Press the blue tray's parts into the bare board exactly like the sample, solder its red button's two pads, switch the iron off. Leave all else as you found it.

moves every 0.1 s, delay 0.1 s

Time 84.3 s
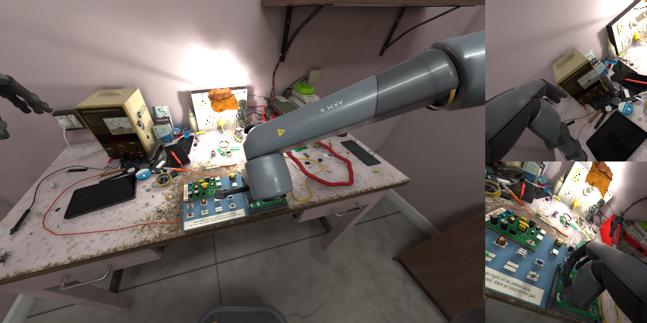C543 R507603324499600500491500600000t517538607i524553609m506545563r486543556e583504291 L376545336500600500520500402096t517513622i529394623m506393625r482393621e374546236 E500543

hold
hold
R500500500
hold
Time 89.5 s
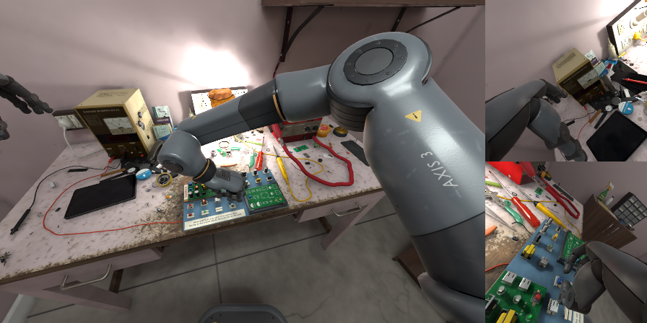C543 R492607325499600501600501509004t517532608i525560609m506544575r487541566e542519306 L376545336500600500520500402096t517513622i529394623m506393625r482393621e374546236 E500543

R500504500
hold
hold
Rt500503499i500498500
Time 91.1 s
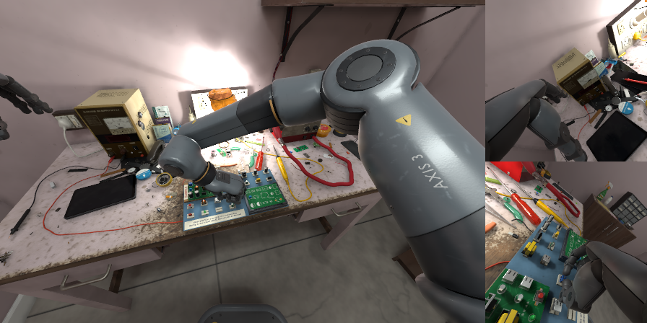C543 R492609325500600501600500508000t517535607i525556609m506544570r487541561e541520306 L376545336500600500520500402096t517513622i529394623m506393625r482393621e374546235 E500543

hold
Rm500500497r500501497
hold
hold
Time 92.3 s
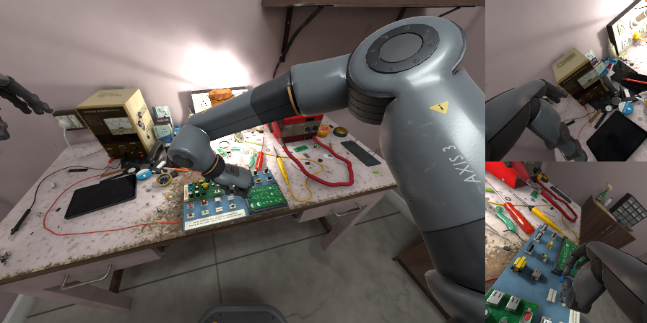C543 R499603327499600501600501508000t517535607i525556609m506545564r486542557e549515305 L376545336500600500520500402096t517513622i529394623m506393625r482393621e374546235 E500543

R515503503
R507503502
R502502501
hold
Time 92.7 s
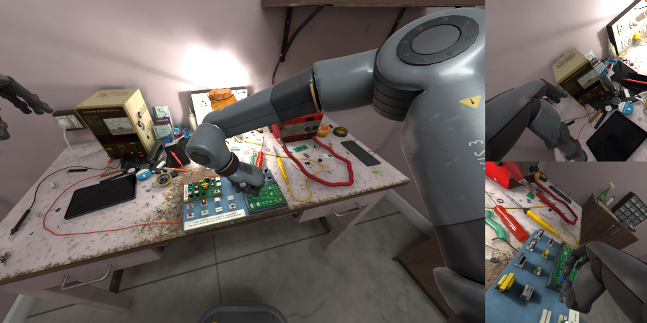C543 R506604328498600501600502508000t517535607i525556609m506545564r486542557e555514305 L376545336500600500520500402096t517513622i529394623m506393625r482393621e374546235 E500543

hold
R501501500500501501500
R501503501
R501503501
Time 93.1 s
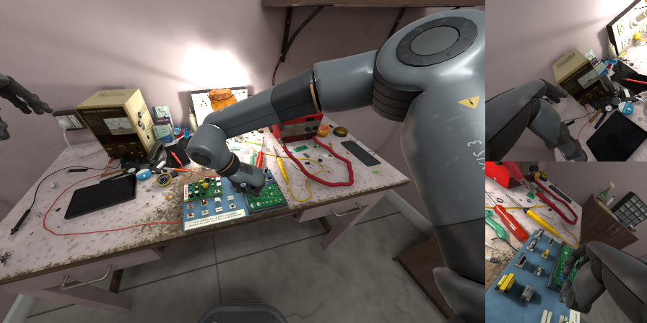C543 R506604328497600501600502507000t517535607i525556609m506545564r486542557e556514305 L376545336500600500520500402096t517513622i529394623m506393625r482393621e374546235 E500543

R500502500
R500502500
R500502500
R500502500
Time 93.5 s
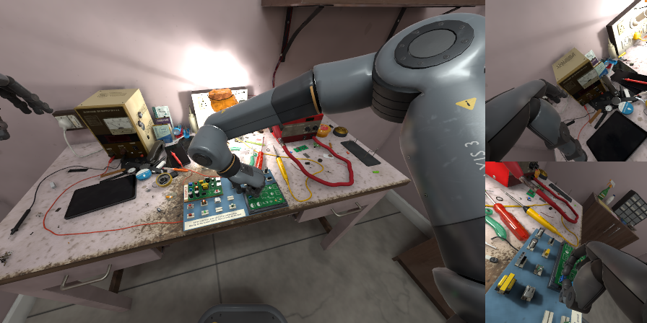C543 R506605329497600501600503507000t517535607i525556609m506545564r486542557e555515305 L376545336500600500520500402096t517513622i529394623m506393625r482393621e374546235 E500543

hold
R500501500
hold
hold
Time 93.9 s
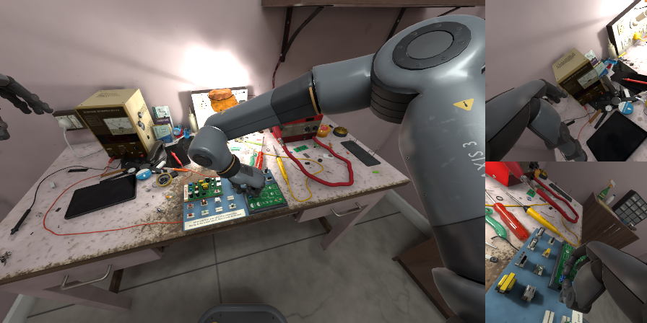C543 R506606329497600501600502507000t517535607i525556609m506545564r486542557e555515305 L376545336500600500520500402096t517513622i529394623m506393625r482393621e374546236 E500543

R500502500
R500503500
R500503500
R500503500
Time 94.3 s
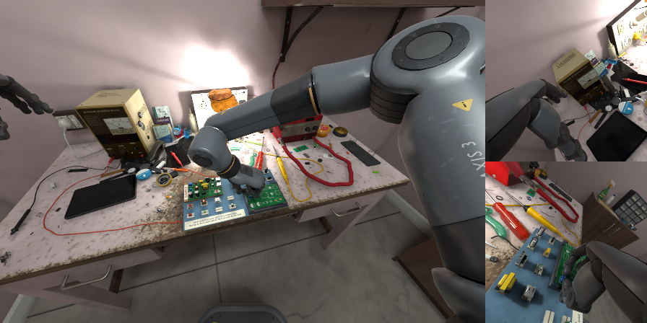C543 R506606329497600501600502507000t517535607i525556609m506545564r486542557e555515305 L376545336500600500520500402096t517513622i529394623m506393625r482393621e374546236 E500543

R500504500
hold
hold
R500502500t501503499i500497499
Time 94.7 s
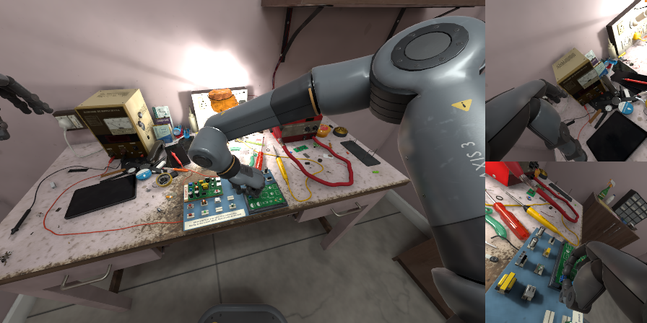C543 R506606329497600502600503507000t517535607i525556608m506545564r486542557e555515306 L376545336500600500520500402096t517513622i529394623m506393625r482393621e374546236 E500543

R500500500500500500500t500500501i500499500
Rt500499500i500501500
Rt500498500i500502500
Rt500497500i500503500
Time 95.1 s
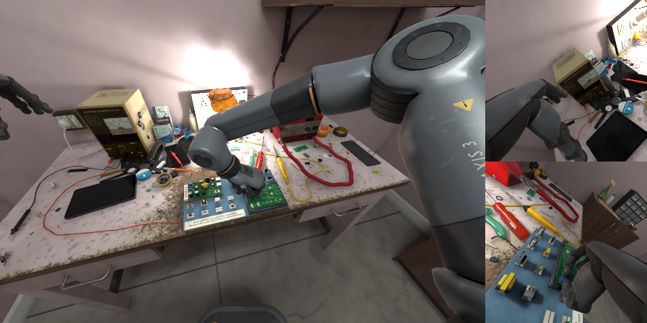C543 R506606329497600502600503507000t517534607i525556608m506545564r486542557e555515305 L376545336500600500520500402096t517513622i529394623m506393625r482393621e374546235 E500543

R500499500t500498500i500503500m500499503r500499502
R500498500i500503500m500499507r500499505
R499497499500499500500m500498507r500498506
R493496497500495500500m500500507r500498506
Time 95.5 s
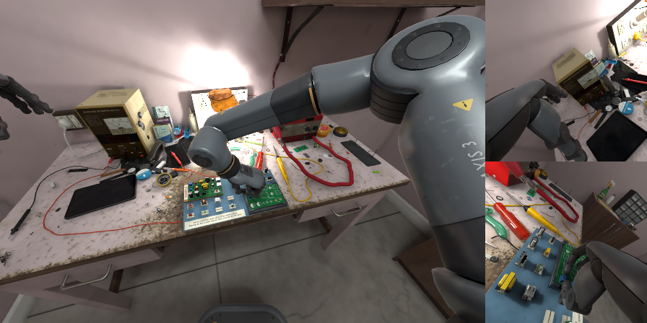C543 R506606328497600502600503508004t517532607i525560608m506544568r487541560e555515305 L376545336500600500520500402096t517513622i529394623m506393625r482393621e374546235 E500543

R486495494500489500500t501500501m500500505r500499505
R479496491500480499500
R475498489501472499500
R473500489501468500500r500500501
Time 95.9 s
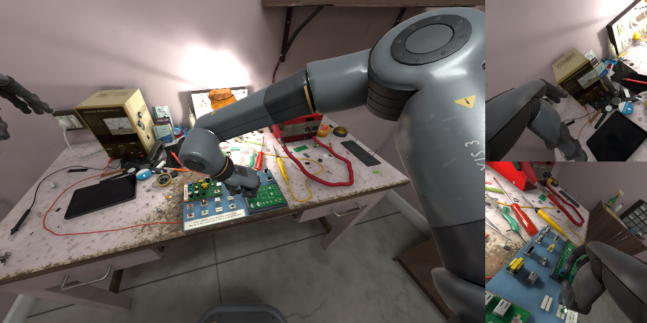C543 R500604326498600501597502525004t517532608i525561608m506544574r487540565e552513304 L376545336500600500520500402096t517513622i529394623m506393625r482393621e374546235 E500543

R473500489500467500500e486491493
R473500489500467499500
R473500488501467499500
R472500488500467500500
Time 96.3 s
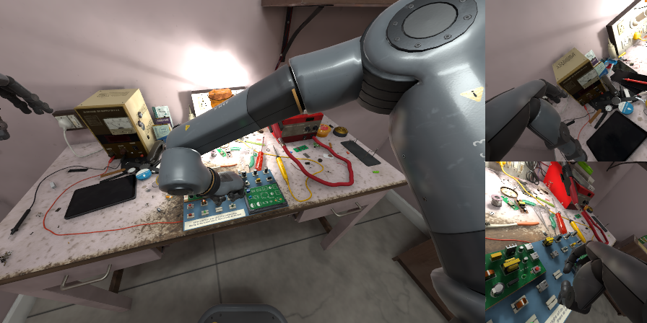C543 R487604320499600501568500573004t517532608i525561608m506544574r487540566e544509301 L376545336500600500520500402096t517513622i529394623m506393625r482393621e374546235 E500543

R472500489500468500500
R473500489500468500500
R473500489500468500500
R474500489500470500500
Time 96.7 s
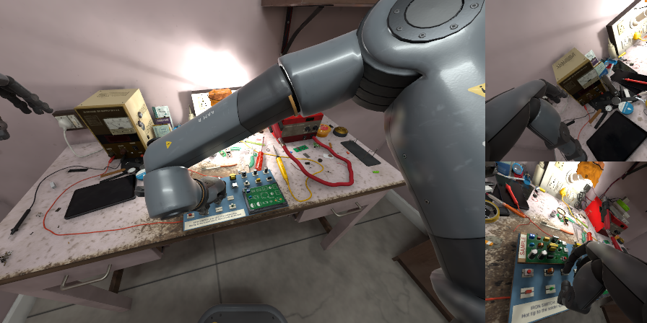C543 R476604316500600500530500595004t517532608i525561608m506544574r487540566e543508300 L376545336500600500520500402096t517513622i529394623m506393625r482393621e374546235 E500543

R477502491501474500500
R482505493500484500500
R488507495500493500500
R494505497
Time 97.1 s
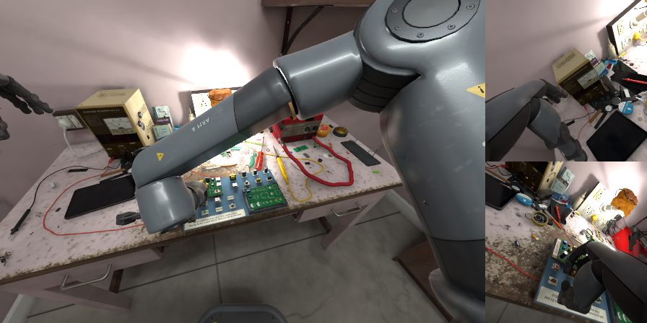C543 R465606311501600501492499600004t517532608i525561608m506544574r487540566e540510300 L376545336500600500520500402096t517513622i529394623m506393625r482393621e374546235 E500543

R498502499
hold
hold
R501505500500500501500
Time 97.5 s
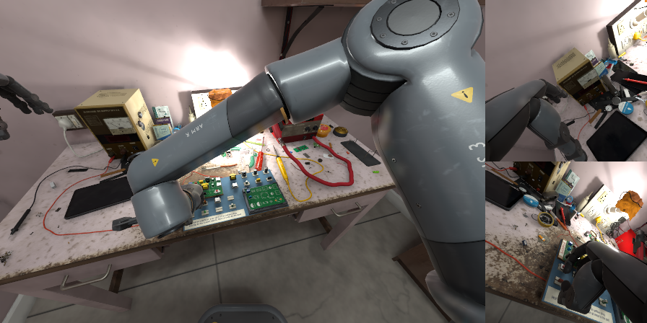C543 R464607311501600501491499600004t517532608i525561608m506544574r487540566e539510300 L376545336500600500520500402096t517513622i529394623m506393625r482393621e374546235 E500543

R501509501
R500507501
R500503500
R500501500
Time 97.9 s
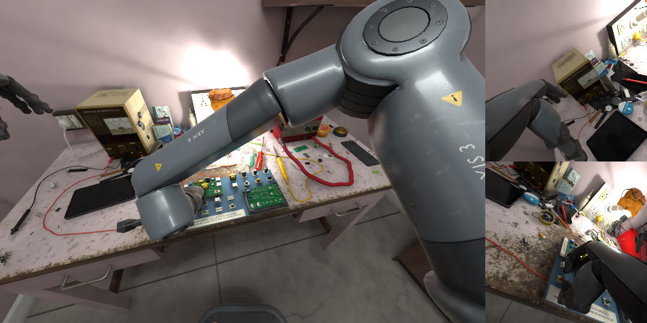C543 R464609311500600501491499600004t517532608i525561608m506544574r487540566e539511301 L376545336500600500520500402096t517513622i529394623m506393625r482393621e374546235 E500543

hold
Rt500503500i500498501
Rt500505500i500496501
Ri500495500
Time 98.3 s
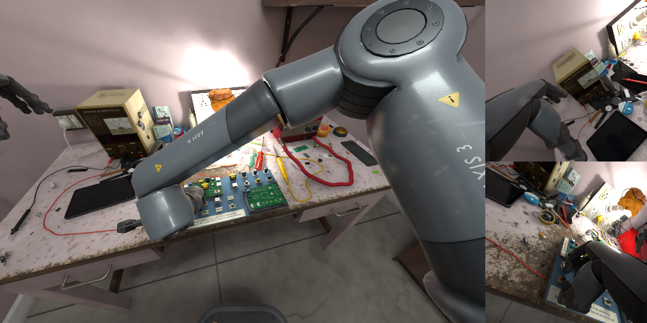C543 R464610311500600501491499600003t518532608i525560609m506544574r487540566e539511301 L376545336500600500520500402096t517513622i529394623m506393625r482393621e374546235 E500543

Rt500504500i500495500
Rt500503500i500495500
Rt500503500i500495500
Rt500504500i500496500
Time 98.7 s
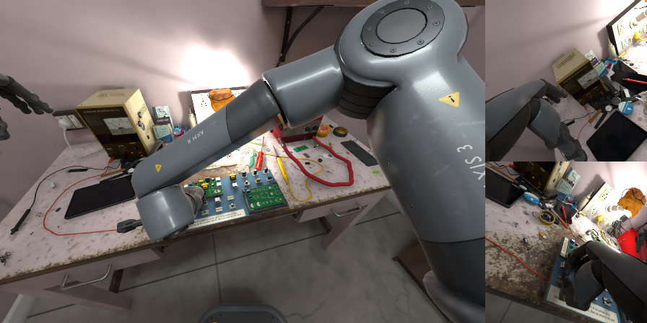C543 R464610311500600501491499600000t518538608i525554609m506544574r487540566e539511301 L376545336500600500520500402096t517513622i529394623m506393625r482393621e374546235 E500543

Rt500501499i500499499
Rt501503497i500497497m500500499r500501499
Rm500500497r500500497
Rt501504498i500495498
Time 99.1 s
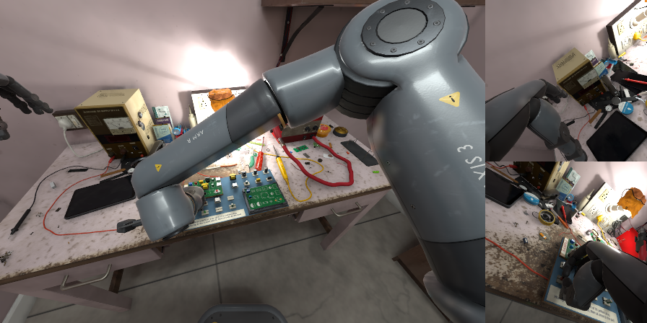C543 R464610311500600501491499600000t517538608i524553609m506544574r487540566e539511301 L376545336500600500520500402096t517513622i529394623m506393625r482393621e374546235 E500543

Rt501505498m500500497r500500497
Rt501506498i500495498m500500497r500500497
Rt501507497i499494497m500500497r500500497
Rm500500497r500500497
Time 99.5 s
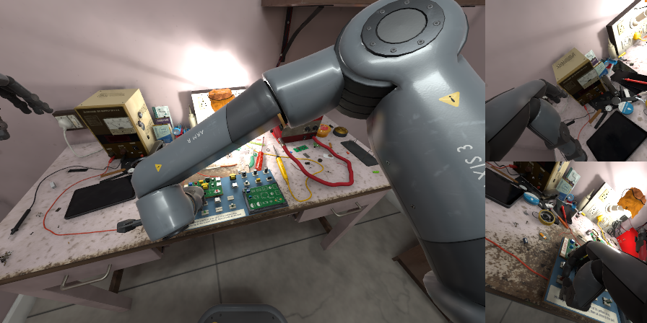C543 R464610311500600501491499600000t517538608i524552609m506544570r487540562e539511301 L376545336500600500520500402096t517513622i529394623m506393625r482393621e374546235 E500543

hold
R501498500m500500497r500501497
R501493500
R502486500
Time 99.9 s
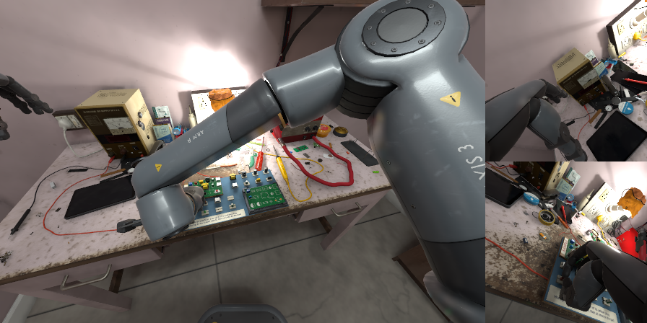C543 R464609311500600501491499600000t517538608i524552609m506544567r487540559e539511301 L376545336500600500520500402096t517513622i529394623m506393625r482393621e374546235 E500543

R506481502m500501498r500501499e512488495
R519481508e525486496
R533485514e538489498
R542493517e544493498
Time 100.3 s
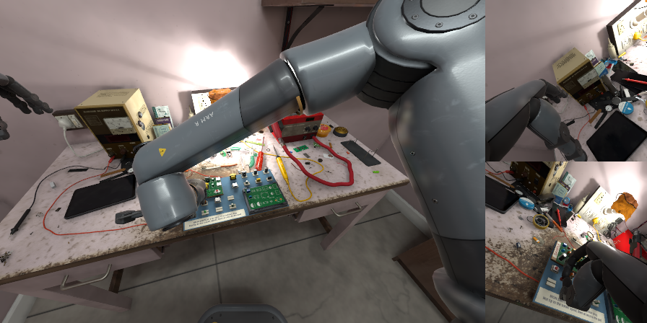C543 R468602313500600502491498600000t517538608i524552609m506545565r487542557e546506299 L376545336500600500520500402096t517513622i529394623m506393625r482393621e374546236 E500543

R545499519e546496497
R546500519e546498494
R546500519500500500500e546499491
R545501519e545501488
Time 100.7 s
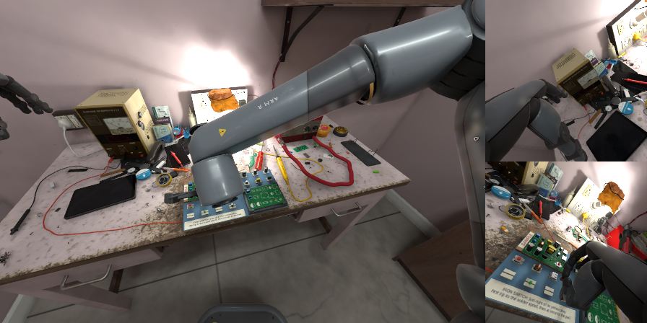C543 R487600321499600502491498600000t517538608i524552609m506545564r487542557e566504297 L376545336500600500520500402096t517513622i529394623m506393625r482393621e374546235 E500543

R544501519500501500500
R538504516
R530508513
R518509507501500500500
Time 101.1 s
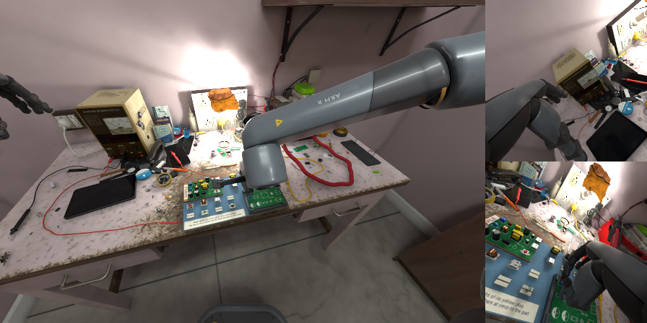C543 R506601329499600502492498600000t517538608i524552609m506545564r487542557e584506292 L376545336500600500520500402096t517513622i529394623m506393625r482393621e374546235 E500543

R507508503
R501504501
hold
R500500500
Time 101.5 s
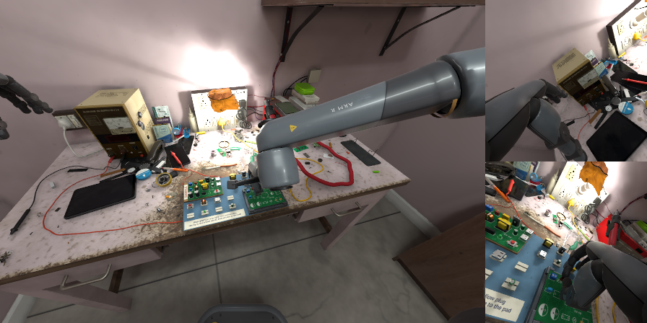C543 R511604331499600502492497600000t517538608i524552609m506545564r487542557e588508291 L376545336500600500520500402096t517513622i529394623m506393625r482393621e374546235 E500543

hold
R500500500
R500501500
R500502500
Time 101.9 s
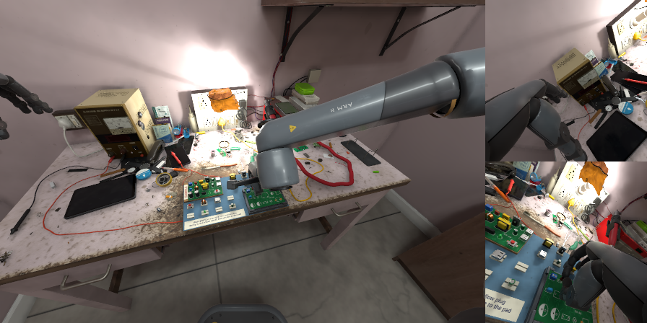C543 R511604332499600502492497600000t517538608i524552609m506545564r487542557e588508292 L376545336500600500520500402096t517513622i529394623m506393625r482393621e374546235 E500543

R500502500
R500502499
R500502499
R500502500
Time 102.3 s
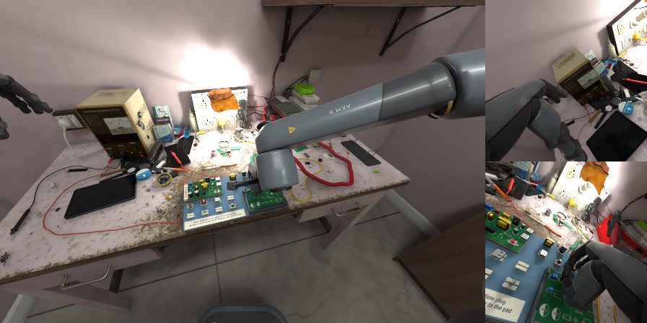C543 R511605331499600502492497600000t517538608i524552609m506545564r487542557e587508292 L376545336500600500520500402096t517513622i529394623m506393625r482393621e374546235 E500543

hold
R500502500
hold
hold
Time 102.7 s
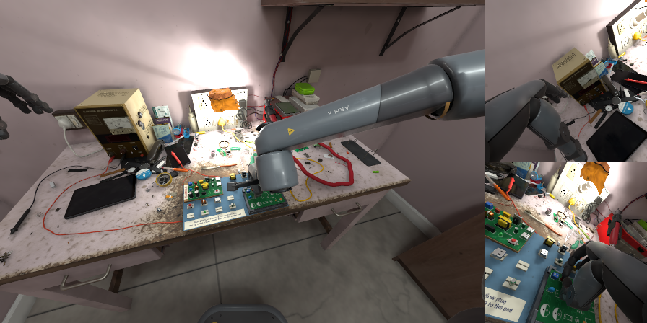C543 R511606331499600502492497600000t517538608i524552609m506545564r487542557e587508293 L376545336500600500520500402096t517513622i529394623m506393625r482393621e374546236 E500543

R500502500501499500500
R500503499
R500504499
hold
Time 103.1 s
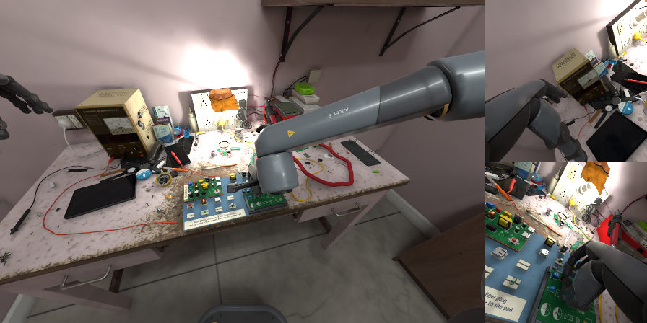C543 R511606332499600504491496600000t517538608i524552609m506545564r487542557e587509293 L376545336500600500520500402096t517513622i529394623m506393625r482393621e374546236 E500543

R500504500
hold
hold
R500502500t501505498i499495497m500500499r500501499
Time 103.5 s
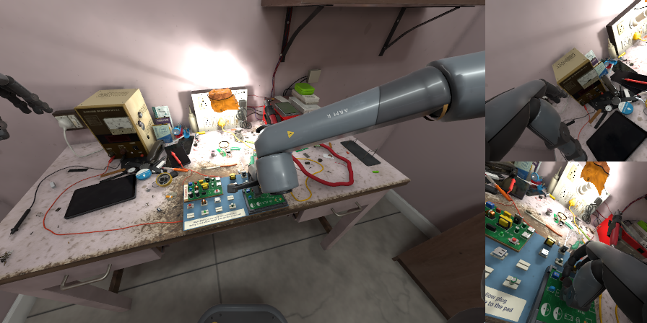C543 R511606332498600504491496600000t517538608i524552609m506545564r487542557e587509293 L376545336500600500520500402096t517513622i529394623m506393625r482393621e374546236 E500543

R500501500500500500500t501502499i500498499m500500499r500501500
Rt500499500i500501500m500500501r500499500
R500500500t500498500i500502500m500500501r500499501
Rt500498500i500503500
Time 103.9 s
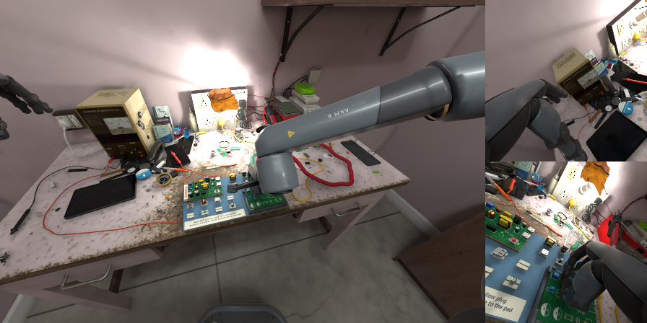C543 R511606332498600504491496600000t517537607i524552609m506545564r486543557e587509293 L376545336500600500520500402096t517513622i529394623m506393625r482393621e374546236 E500543

Rt500497500i500503500
R500499500t500495500i500506500m500499504r500499503
R499497500t500497500m500499507r500499505
R491494498m500499507r500499505
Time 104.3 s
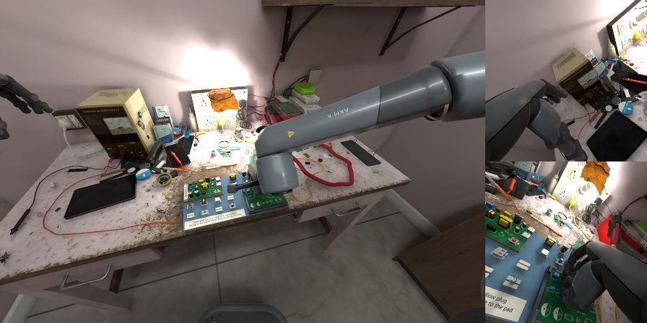C543 R511606331498600504491496600000t517534607i525556609m506544565r487541558e587509293 L376545336500600500520500402096t517513622i529394623m506393625r482393621e374546235 E500543

R481491495m500500506r500500506
R467492492e470493510
R456496489499500499500r500500503e457495515
R450498488m500500501e453499515
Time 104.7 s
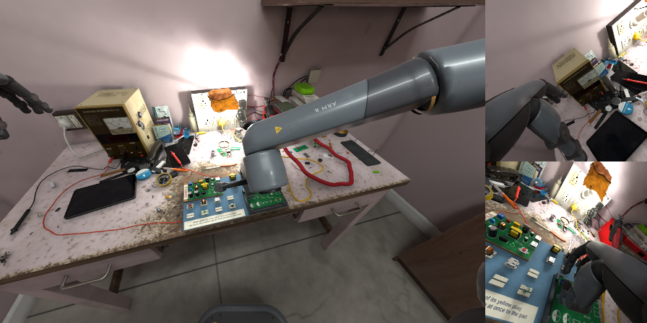C543 R500603329499600503491496600003t517532607i525560609m506544574r487541565e574506297 L376545336500600500520500402096t517513622i529394623m506393625r482393621e374546236 E500543

R450500488499500500500m500500501e453503513
R453502488499500500500r500500501e456505510
R460503490499500500500e462506507
R472505492
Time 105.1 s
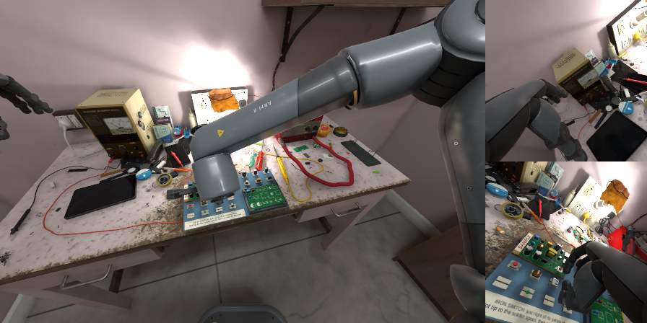C543 R481603324500600502491498600003t517532608i525560609m506544575r487540566e559507301 L376545336500600500520500402096t517513622i529394623m506393625r482393621e374546235 E500543

R484507496
R493504498
hold
hold
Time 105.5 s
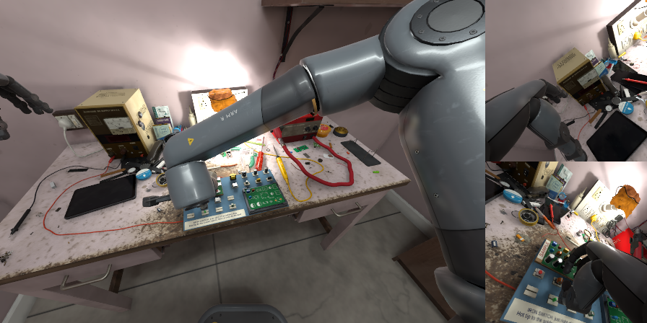C543 R472605321500600501491499600003t517532608i525560609m506544575r487541567e550510302 L376545336500600500520500402096t517513622i529394623m506393625r482393621e374546235 E500543

R500500500
R500501500
R500504501
R500506500
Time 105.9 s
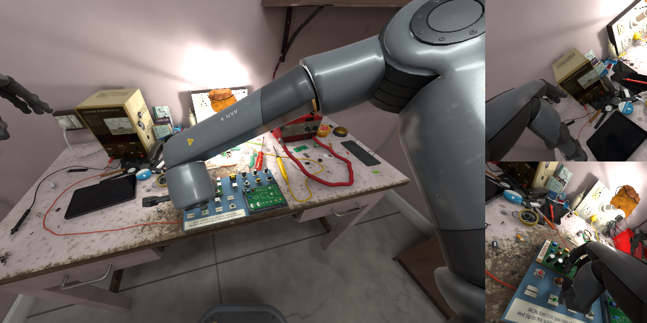C543 R472605321500600501491499600003t517532608i525560609m506544575r487541567e550510302 L376545336500600500520500402096t517513622i529394623m506393625r482393621e374546235 E500543

R500505500
R500504500
hold
hold
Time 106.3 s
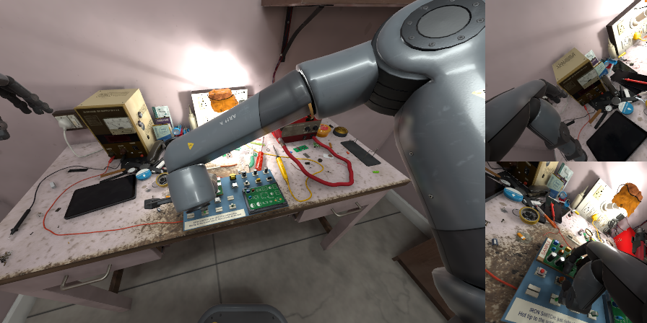C543 R472608321500600501491499600003t517532608i525560609m506544575r487541567e549511303 L376545336500600500520500402096t517513622i529394623m506393625r482393621e374546235 E500543

R501500500t501503500i500497500
Rt500505500i499495500
hold
Rt500504500i500495500
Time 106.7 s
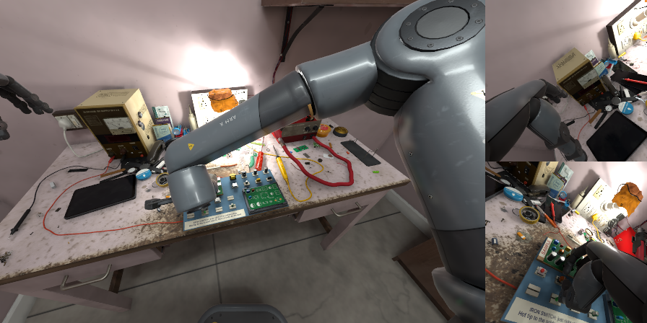C543 R472608322500600501491499600000t517536608i525557609m506544575r487541567e550511303 L376545336500600500520500402096t517513622i529394623m506393625r482393621e374546235 E500543

Rt500503500i499495500
Rt500499500i500499500
Rt501502498i500498498m500500499r500500499
Rt501504497i500496496m500500497r500500497
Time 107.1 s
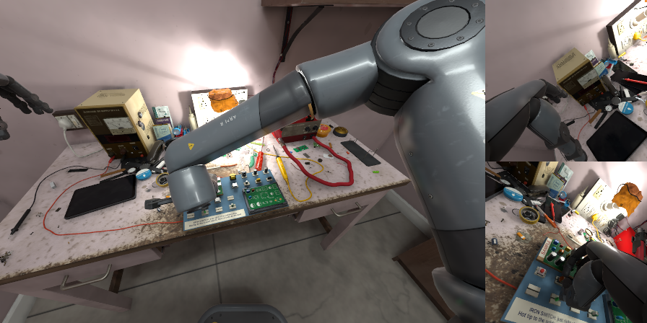C543 R472608322499600501491499600000t517537608i525554610m506544575r487541567e550511303 L376545336500600500520500402096t517513622i529394623m506393625r482393621e374546235 E500543

Ri500497497
Rt501506497i500495497m500500497r500500497
Ri499494497m500500497r500500497
Rm500500497r500500497
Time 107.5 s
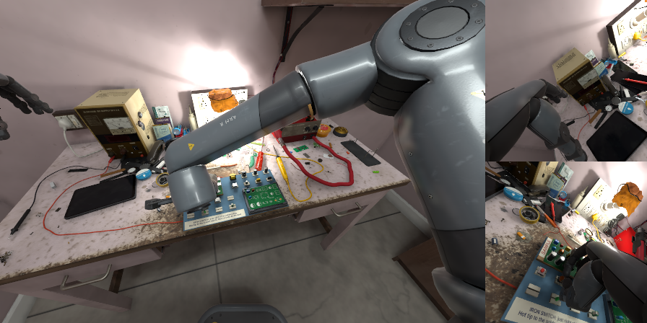C543 R472608322500600501491499600000t517537607i525554609m506544571r487541563e550511303 L376545336500600500520500402096t517513622i529394623m506393625r482393621e374546235 E500543

Rm500500497r500500497
hold
Rm500500497r500500497
hold
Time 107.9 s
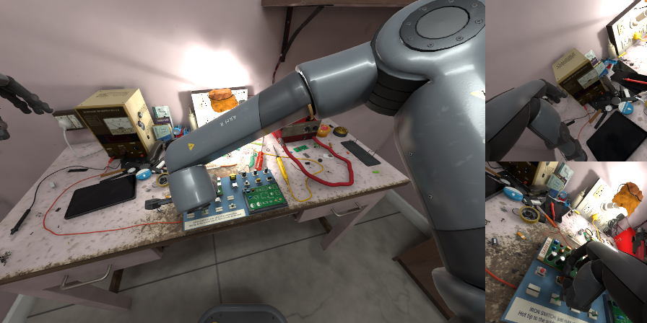C543 R472608322500600501491499600000t517537607i525554609m506544568r487541560e550511303 L376545336500600500520500402096t517513622i529394623m506393625r482393621e374546235 E500543

hold
R500497500m500500497r500501498
R500492500
R502485500
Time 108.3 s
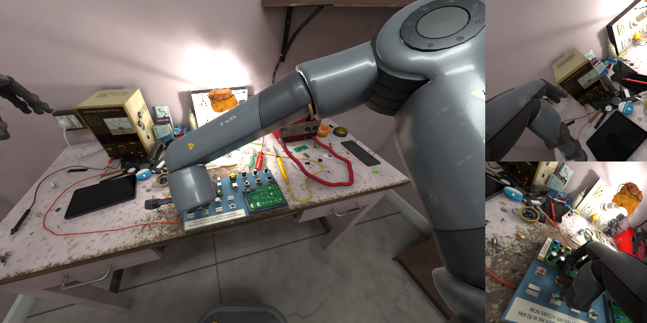C543 R472607322500600501491499600000t517537607i525554609m506544565r487541558e550511303 L376545336500600500520500402096t517513622i529394623m506393625r482393621e374546235 E500543

R508481500m500501499r500502499
R523483501
R537487503500500501500
R546493505
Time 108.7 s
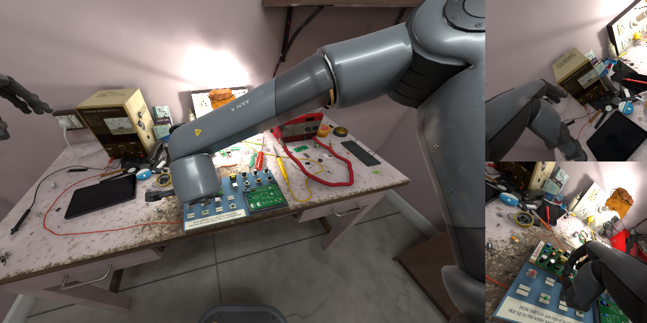C543 R477600322500600501491499600000t517537607i525554609m506545563r486543556e557507301 L376545336500600500520500402096t517513622i529394623m506393625r482393621e374546235 E500543

R549498505e546495486
R549501505e546497483
R548501504e546501481
R541505503500501500500e539504483
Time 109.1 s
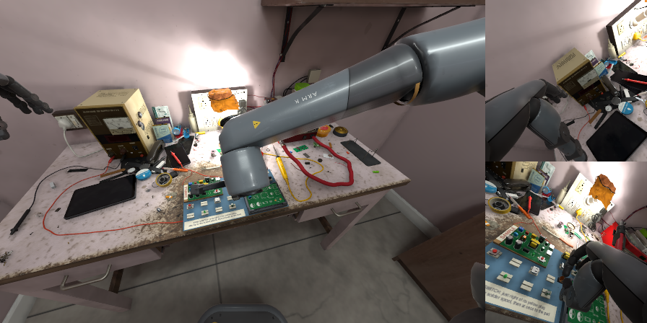C543 R498599324498600502491498600000t517537607i525554609m506545563r486543556e578505294 L376545336500600500520500402096t517513622i529394623m506393625r482393621e374546235 E500543

R533508503e529506487
R519509502e515505494
R507508501
R501505500
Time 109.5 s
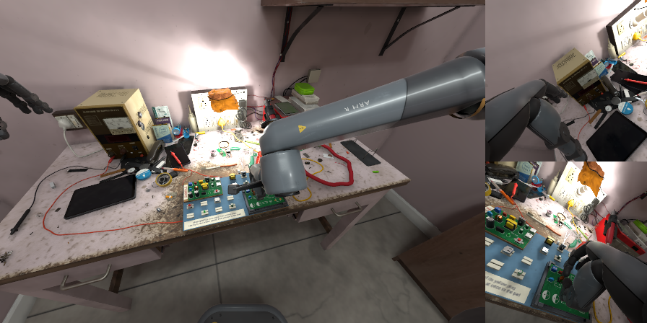C543 R512601326498600502491498600000t517537607i525554609m506545563r486543556e591507289 L376545336500600500520500402096t517513622i529394623m506393625r482393621e374546236 E500543

hold
hold
hold
R500501500
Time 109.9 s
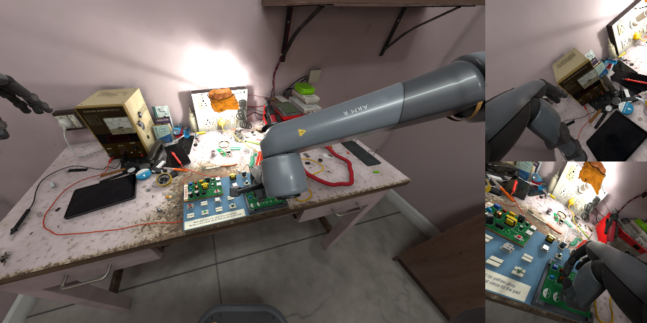C543 R512603326498600502492498600000t517537607i525554609m506545563r486543556e591507289 L376545336500600500520500402096t517513622i529394623m506393625r482393621e374546236 E500543

R500502500
R501502500500501500500
R501502500
R500502500
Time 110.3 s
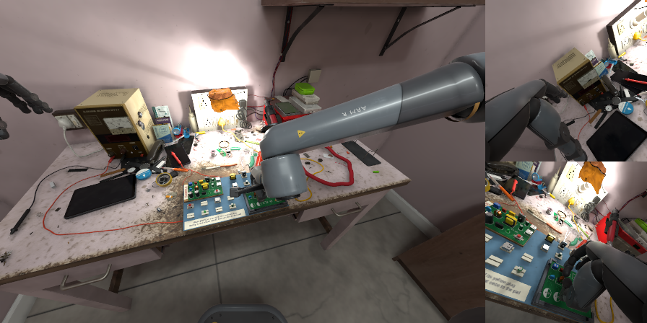C543 R513603326498600502492498600000t517537607i525554609m506545563r486543556e591508289 L376545336500600500520500402096t517513622i529394623m506393625r482393621e374546235 E500543

hold
R500502500
hold
R500501500
